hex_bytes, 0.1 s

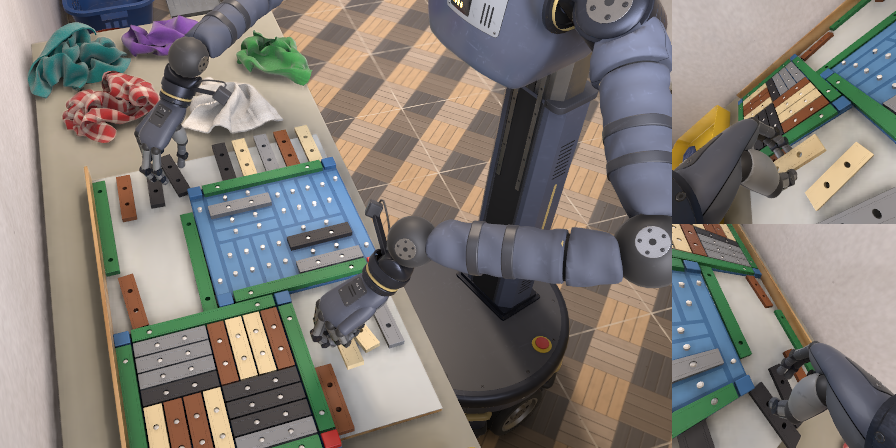R -319 1000 1062, 2 100 2, -63 2 -78, 35, tips 15 22 125, 23 72 126, 7 72 125, -10 40 66, -21 39 59. L 9 996 682, 2 100 2, 94 -3 34, 23, tips 15 -28 124, 24 -66 125, 6 -66 125, -10 -41 57, -21 -40 52. Base. Camera 1810, 0 74 68, 100 0 0

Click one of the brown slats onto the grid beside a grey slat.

7C58537FC8037F98B1A1C8008008008008008008008008008008008008008008009147D97FA800800800EB98008108018047E97FF800800800800800800800800800800800800
